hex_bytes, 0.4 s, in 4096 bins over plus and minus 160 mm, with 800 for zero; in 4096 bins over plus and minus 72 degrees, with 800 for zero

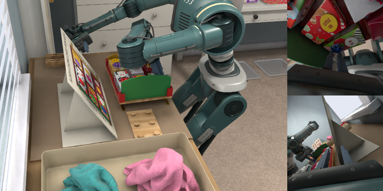R -247 684 1325, 26 1 -97, -84 50 -22, 36. L 93 703 1178, 41 86 -29, 57 1 82, 14. Base. Camera 817, 2 56 83, 100 -4 0

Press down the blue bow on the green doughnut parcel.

70B6F273C6DD8108D67526E37D56087A186074582F800800800
